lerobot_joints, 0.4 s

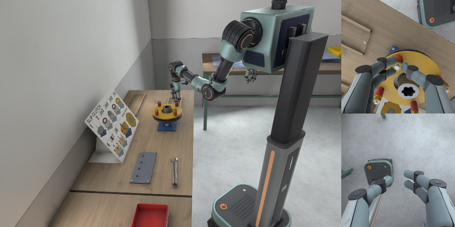R joints -8 28 121 29 -109 105, 363 -322 1039, 0 0 -100, 0 -100 0, 22, tips 0 -20 145, 12 19 146, -12 19 147. L joints 19 -3 85 -2 -100 -18, 532 214 998, 5 -2 -100, -95 32 -6, 7, tips 0 13 145, 12 -11 146, -12 -11 146. Torso joints 931. Base. Camera -561 1053 1699, 70 -51 -50, -60 -80 -4
{"right_j1.pos": -8.1, "right_j2.pos": 27.6, "right_j3.pos": 121.1, "right_j4.pos": 29.3, "right_j5.pos": -109.3, "right_j6.pos": 104.6, "right_grip.pos": 17, "right_thumb_x.pos": 0.0, "right_thumb_y.pos": -20.1, "right_thumb_z.pos": 145.1, "right_index_x.pos": 11.5, "right_index_y.pos": 18.7, "right_index_z.pos": 146.3, "right_middle_x.pos": -11.5, "right_middle_y.pos": 19.2, "right_middle_z.pos": 146.9, "left_j1.pos": 18.9, "left_j2.pos": -2.9, "left_j3.pos": 84.8, "left_j4.pos": -1.6, "left_j5.pos": -100.5, "left_j6.pos": -18.2, "left_grip.pos": 6, "left_thumb_x.pos": 0.0, "left_thumb_y.pos": 13.0, "left_thumb_z.pos": 144.5, "left_index_x.pos": 11.5, "left_index_y.pos": -11.0, "left_index_z.pos": 146.1, "left_middle_x.pos": -11.5, "left_middle_y.pos": -11.2, "left_middle_z.pos": 145.6, "t1.pos": 930.7, "forward.pos": 0.0, "left.pos": 0.0, "turn_left.pos": 0.0}

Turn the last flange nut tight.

{"right_j1.pos": -8.1, "right_j2.pos": 27.7, "right_j3.pos": 121.2, "right_j4.pos": 29.3, "right_j5.pos": -109.3, "right_j6.pos": 104.6, "right_grip.pos": 17, "right_thumb_x.pos": 0.0, "right_thumb_y.pos": -19.7, "right_thumb_z.pos": 144.7, "right_index_x.pos": 11.5, "right_index_y.pos": 18.0, "right_index_z.pos": 145.8, "right_middle_x.pos": -11.5, "right_middle_y.pos": 18.9, "right_middle_z.pos": 146.6, "left_j1.pos": 21.2, "left_j2.pos": -1.1, "left_j3.pos": 81.5, "left_j4.pos": 2.3, "left_j5.pos": -102.3, "left_j6.pos": -72.2, "left_grip.pos": 0, "left_thumb_x.pos": 0.0, "left_thumb_y.pos": -1.6, "left_thumb_z.pos": 137.5, "left_index_x.pos": 11.5, "left_index_y.pos": 3.1, "left_index_z.pos": 140.0, "left_middle_x.pos": -11.5, "left_middle_y.pos": 0.3, "left_middle_z.pos": 140.6, "t1.pos": 930.7, "forward.pos": 0.0, "left.pos": 0.0, "turn_left.pos": 0.0}
